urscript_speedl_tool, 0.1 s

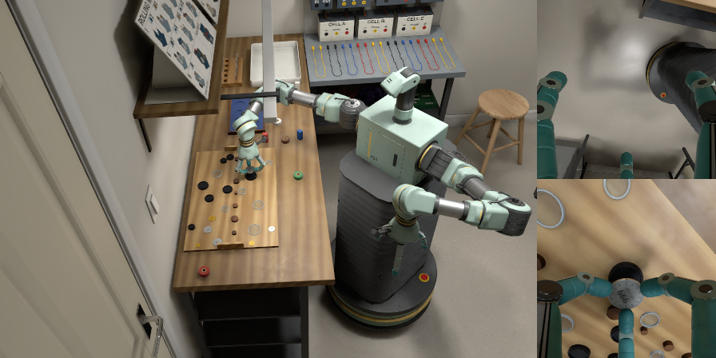R -167 1400 1463, 0 100 0, 20 0 -98, 35, tips 0 -26 132, 22 12 133, -22 12 133. L 331 1239 898, 0 100 0, -66 0 75, 142, tips 0 82 147, 71 -41 147, -71 -41 147. Base. Camera 1451, -5 71 71, 100 6 0

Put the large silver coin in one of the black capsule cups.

speedl(in_tool([-0.003, -0.004, 0.096, 0.00, 0.00, 0.00]), a=5) # right
rq_move(219) # right
set_thumb([0.000, 0.000, 0.000]) # right
set_index([0.000, 0.000, 0.000]) # right
set_middle([0.000, 0.000, 0.000]) # right
speedl(in_tool([0.000, 0.000, 0.000, 0.00, 0.00, 0.00]), a=5) # left
rq_move(0) # left
set_thumb([0.000, 0.000, 0.000]) # left
set_index([0.000, 0.000, 0.000]) # left
set_middle([0.000, 0.000, 0.000]) # left
set_base([0.000, 0.000, 0.00])
